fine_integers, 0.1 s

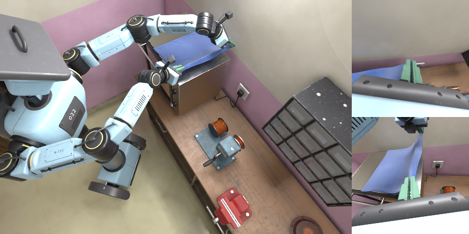R 482 338 1285, 41 76 -50, 88 -48 0, 4. L 687 538 1291, 65 33 -68, 44 -90 0, 4. Camera 619 -243 2037, -12 41 -91, 97 24 -2
48202,33826,128510,-20227,-12072,-11637,368,68746,53755,129104,-26518,-6199,-11520,372

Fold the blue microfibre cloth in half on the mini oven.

49406,32687,131739,-20739,-11921,-11584,504,69806,52575,132280,-26404,-5916,-11896,0
